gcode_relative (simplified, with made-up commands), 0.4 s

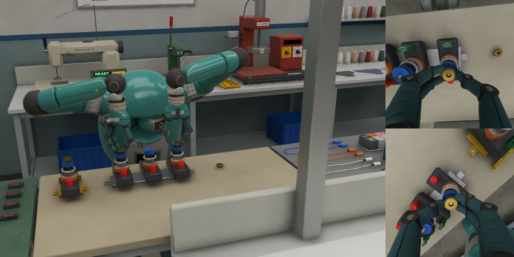R 455 -160 136, -1 0 -100, -74 -68 0, 19, tips 0 -18 146, 12 17 147, -12 19 147. L 454 52 136, 1 0 -100, 14 99 0, 20, tips 0 19 146, 12 -18 146, -12 -19 146. Base. Camera 1866 -319 688, -90 28 -33, 30 96 -1

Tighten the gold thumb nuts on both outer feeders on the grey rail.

T1 G91 G1 X0.0 Y0.0 Z0.0 A0.0 B0.0 C0.0 S4.0
T1 M100 (thumb) 0.0 1.1 -0.6
T1 M100 (middle) 0.0 -1.1 -1.3
T2 G91 G1 X2.2 Y-0.3 Z0.4 A0.4 B0.3 C-39.7 S3.2
T2 M100 (thumb) 0.0 -10.4 -5.4
T2 M100 (index) 0.0 8.6 -3.2
T2 M100 (middle) 0.0 8.5 -2.9
